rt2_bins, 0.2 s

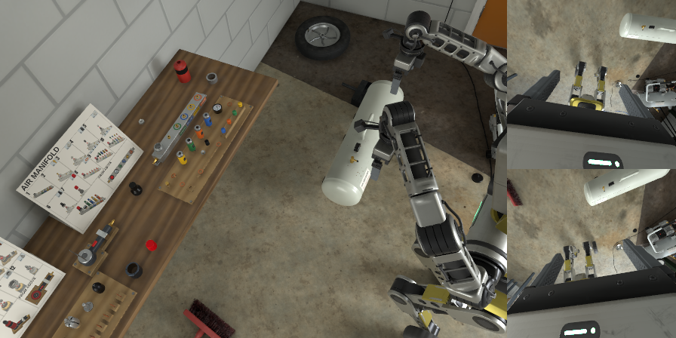R 484 -246 1204, 0 0 -100, 0 -100 0, 110. L 398 68 1217, 0 0 -100, 0 -100 0, 110. Base. Camera 269 698 2234, 37 -35 -86, -82 -56 -12

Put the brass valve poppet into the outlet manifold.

0 128 128 128 128 128 128 0 128 128 128 128 128 128 0 181 129 135
